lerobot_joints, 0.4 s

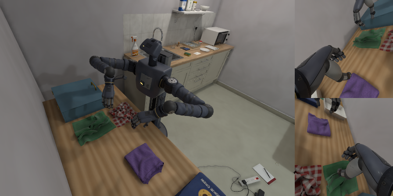R joints 104 26 -84 105 84 -68 38, 500 29 1032, 0 1 -100, 71 71 0, 41, tips 15 19 124, 21 75 125, 4 76 125, -12 75 122, -28 77 109. L joints 80 80 -60 110 109 -60 -16, 501 299 1043, 18 -18 -97, -68 68 -26, 52, tips 15 -13 124, 21 -80 125, 4 -80 125, -12 -81 122, -28 -83 109. Torso joints 599. Base. Camera 921 663 1690, -62 -48 -62, -66 74 9
{"right_j1.pos": 104.1, "right_j2.pos": 26.5, "right_j3.pos": -83.9, "right_j4.pos": 104.7, "right_j5.pos": 83.6, "right_j6.pos": -68.1, "right_j7.pos": 37.7, "right_grip.pos": 43, "right_thumb_x.pos": 14.8, "right_thumb_y.pos": 18.8, "right_thumb_z.pos": 124.2, "right_index_x.pos": 20.7, "right_index_y.pos": 74.7, "right_index_z.pos": 125.4, "right_middle_x.pos": 4.4, "right_middle_y.pos": 75.5, "right_middle_z.pos": 125.2, "right_ring_x.pos": -12.3, "right_ring_y.pos": 75.4, "right_ring_z.pos": 121.6, "right_little_x.pos": -27.6, "right_little_y.pos": 77.5, "right_little_z.pos": 109.5, "left_j1.pos": 80.2, "left_j2.pos": 80.2, "left_j3.pos": -59.6, "left_j4.pos": 110.3, "left_j5.pos": 108.7, "left_j6.pos": -59.5, "left_j7.pos": -15.5, "left_grip.pos": 54, "left_thumb_x.pos": 15.2, "left_thumb_y.pos": -13.4, "left_thumb_z.pos": 124.3, "left_index_x.pos": 21.3, "left_index_y.pos": -80.5, "left_index_z.pos": 125.0, "left_middle_x.pos": 4.2, "left_middle_y.pos": -80.3, "left_middle_z.pos": 125.2, "left_ring_x.pos": -12.3, "left_ring_y.pos": -80.7, "left_ring_z.pos": 121.8, "left_little_x.pos": -27.6, "left_little_y.pos": -83.0, "left_little_z.pos": 108.9, "t1.pos": 598.7, "forward.pos": 0.0, "left.pos": 0.0, "turn_left.pos": 0.0}

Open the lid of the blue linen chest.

{"right_j1.pos": 104.1, "right_j2.pos": 26.5, "right_j3.pos": -83.9, "right_j4.pos": 104.7, "right_j5.pos": 83.6, "right_j6.pos": -68.2, "right_j7.pos": 37.8, "right_grip.pos": 43, "right_thumb_x.pos": 14.9, "right_thumb_y.pos": 18.7, "right_thumb_z.pos": 124.2, "right_index_x.pos": 20.7, "right_index_y.pos": 74.8, "right_index_z.pos": 125.4, "right_middle_x.pos": 4.4, "right_middle_y.pos": 75.6, "right_middle_z.pos": 125.1, "right_ring_x.pos": -12.3, "right_ring_y.pos": 75.2, "right_ring_z.pos": 121.5, "right_little_x.pos": -27.5, "right_little_y.pos": 77.2, "right_little_z.pos": 109.3, "left_j1.pos": 80.2, "left_j2.pos": 80.3, "left_j3.pos": -59.6, "left_j4.pos": 110.4, "left_j5.pos": 108.6, "left_j6.pos": -59.5, "left_j7.pos": -15.5, "left_grip.pos": 54, "left_thumb_x.pos": 15.3, "left_thumb_y.pos": -13.6, "left_thumb_z.pos": 124.2, "left_index_x.pos": 21.3, "left_index_y.pos": -80.6, "left_index_z.pos": 125.0, "left_middle_x.pos": 4.3, "left_middle_y.pos": -80.0, "left_middle_z.pos": 125.1, "left_ring_x.pos": -12.2, "left_ring_y.pos": -80.9, "left_ring_z.pos": 121.8, "left_little_x.pos": -27.5, "left_little_y.pos": -82.7, "left_little_z.pos": 108.9, "t1.pos": 598.7, "forward.pos": 3.2, "left.pos": -0.4, "turn_left.pos": -13.2}
